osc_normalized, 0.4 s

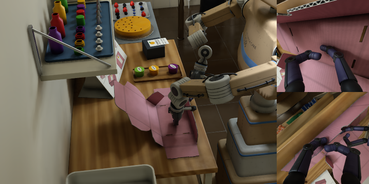R 341 -68 58, 35 38 -86, 48 71 51, 0, tips 0 5 144, 0 11 108. L 434 31 16, 0 -43 -90, 3 90 -43, 0, tips 0 0 145, 0 -12 108. Base. Camera 659 1455 1237, -4 -81 -59, -99 9 -6

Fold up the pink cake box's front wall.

[-0.129, -0.214, -0.069, -0.010, -0.045, 0.347, 1.00, 0.000, -0.022, 0.010, 0.000, 0.000, 0.000, 0.000, -0.003, 0.000, 0.000, 0.000, 0.000, 0.79, 0.000, 0.000, 0.000, 0.000, 0.000, 0.000, 0.000, 0.000, 0.000]
